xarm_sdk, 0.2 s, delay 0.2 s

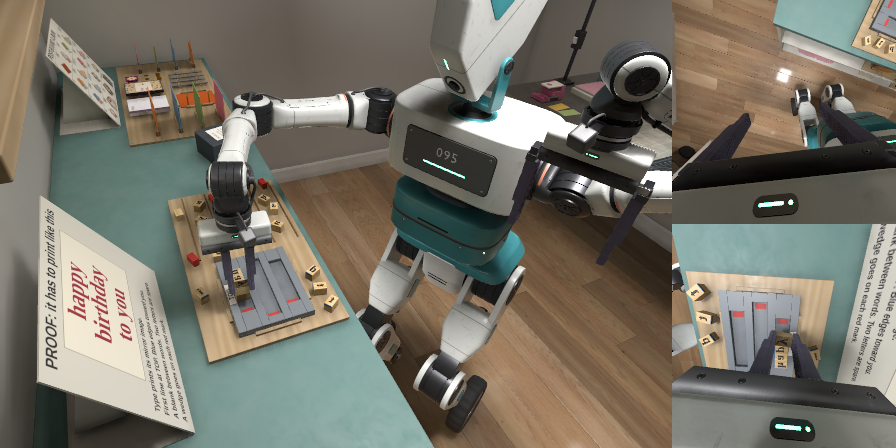R 540 -210 84, 0 0 -100, 86 -52 0, 29. L 280 265 335, 0 0 -100, 0 -100 0, 128. Base. Camera 928 330 779, -61 -48 -63, -64 76 5
right.set_servo_cartesian([540.0, -209.9, 83.7, 179.8, -0.1, 58.8])
right.set_gripper_position(191)
left.set_servo_cartesian([280.5, 265.0, 335.4, 180.0, -0.1, 0.0])
left.set_gripper_position(850)
base.move(0.0, 0.0, 0.0)

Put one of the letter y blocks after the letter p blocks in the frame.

right.set_servo_cartesian([539.2, -202.5, 73.8, 180.1, -0.2, 63.6])
right.set_gripper_position(5)
left.set_servo_cartesian([280.4, 264.7, 335.0, 179.9, -0.1, 0.0])
base.move(-0.2, 0.0, 0.0)
